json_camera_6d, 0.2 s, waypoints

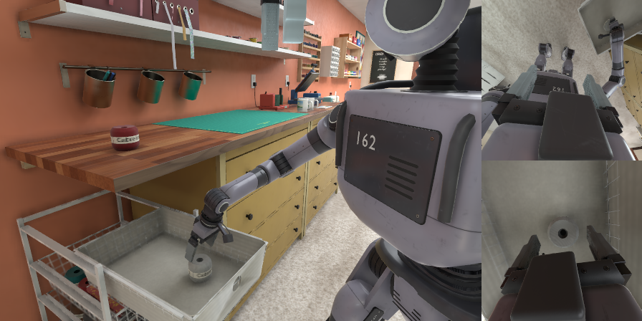R -136 296 929, -31 84 45, 55 -23 81, 94. L 63 -195 445, 1 96 28, -22 -27 94, 94. Camera 1225, -1 -96 -28
{"right": {"position": [-0.136, 0.296, 0.929], "rotation": [-0.779, -0.496, 0.385, 0.546, -0.232, 0.805], "gripper": 0.094}, "left": {"position": [0.063, -0.195, 0.445], "rotation": [-0.976, 0.067, -0.206, -0.216, -0.270, 0.938], "gripper": 0.094}}

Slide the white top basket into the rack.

{"right": {"position": [-0.087, 0.252, 0.870], "rotation": [-0.779, -0.493, 0.386, 0.547, -0.235, 0.804], "gripper": 0.094}, "left": {"position": [0.064, -0.195, 0.445], "rotation": [-0.976, 0.066, -0.206, -0.216, -0.271, 0.938], "gripper": 0.094}}
